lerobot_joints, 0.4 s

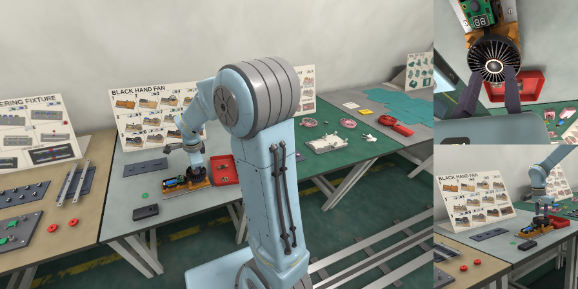R joints -13 18 0 115 -14 55 89, 473 98 90, 0 0 -100, 100 0 0, 35. Torso joints 389. Base. Camera 20 158 584, 71 -24 -66, -32 -95 0
{"j1.pos": -13.1, "j2.pos": 17.9, "j3.pos": 0.3, "j4.pos": 115.1, "j5.pos": -14.5, "j6.pos": 55.0, "j7.pos": 88.8, "grip.pos": 49, "t1.pos": 388.6, "forward.pos": 0.0, "left.pos": 0.0, "turn_left.pos": 0.0}

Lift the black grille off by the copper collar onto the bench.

{"j1.pos": -13.4, "j2.pos": 18.9, "j3.pos": 0.2, "j4.pos": 116.5, "j5.pos": -13.6, "j6.pos": 52.0, "j7.pos": 89.8, "grip.pos": 49, "t1.pos": 388.7, "forward.pos": 0.0, "left.pos": -0.2, "turn_left.pos": 0.0}
